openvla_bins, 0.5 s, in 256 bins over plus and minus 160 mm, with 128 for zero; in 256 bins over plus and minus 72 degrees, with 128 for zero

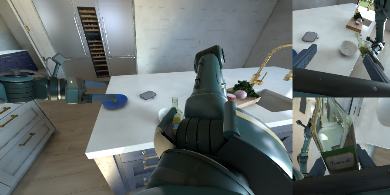R 123 135 426, -99 -4 9, 6 51 86, 62. L -151 -27 371, 76 -2 65, 59 43 -68, 110. Camera 472, 0 -84 -54

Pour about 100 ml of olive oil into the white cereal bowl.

127 143 128 108 127 130 119 128 128 128 128 128 128 255
